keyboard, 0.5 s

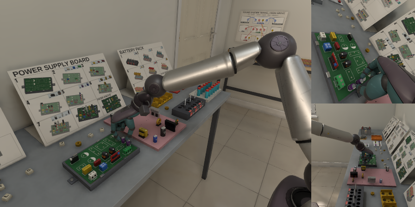R -114 427 562, -3 100 1, -100 -3 4, 8, tips 16 31 124, 16 63 125, 6 45 67, -10 41 59, -22 41 52. Base. Camera 1251, 1 45 89, 100 -2 0

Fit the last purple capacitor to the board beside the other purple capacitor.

> r16 s1 x7 thumb -1 4 0 index 0 -5 0 middle 0 -1 4 ring 0 0 4 little 0 -1 4
